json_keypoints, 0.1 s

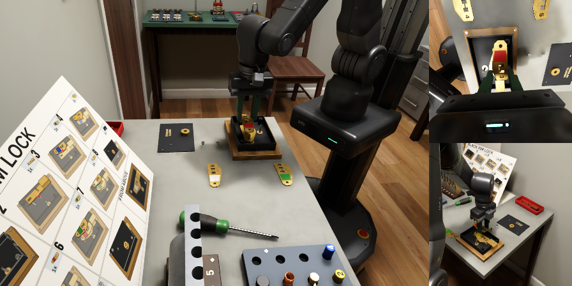R 442 -72 86, 0 0 -100, 88 -48 0, 33. Base. Camera 942 434 489, -50 -65 -58, -81 59 3
{"arm": {"points": [441.7, -71.9, 205.6, 418.8, -58.6, 85.5, 465.6, -84.4, 85.6]}, "base": [0.0, 0.0, 0.000]}

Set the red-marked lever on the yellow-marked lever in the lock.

{"arm": {"points": [427.2, -83.6, 195.2, 407.3, -73.4, 75.2, 447.4, -95.0, 75.3]}}
